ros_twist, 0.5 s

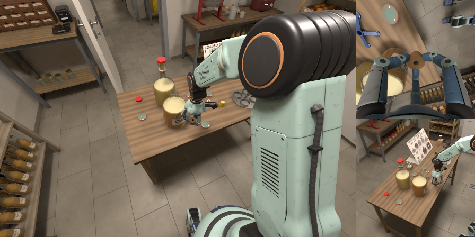R 466 101 182, 0 0 -100, -78 62 0, 30, tips 0 -21 145, 20 12 146, -21 12 146. Base. Camera 45 205 773, 59 -4 -81, -6 -100 0

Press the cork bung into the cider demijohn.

twist: {linear: {x: 0.066, y: 0.059, z: 0.202}, angular: {x: 0.00, y: 0.00, z: -0.65}}
gripper: {position: 0.015}
thumb: {thumb_x: 0.000, thumb_y: 0.000, thumb_z: 0.000}
index: {index_x: 0.000, index_y: 0.000, index_z: 0.000}
middle: {middle_x: 0.000, middle_y: 0.000, middle_z: 0.000}
cmd_vel: {linear: {x: 0.000, y: 0.000}, angular: {z: 0.000}}
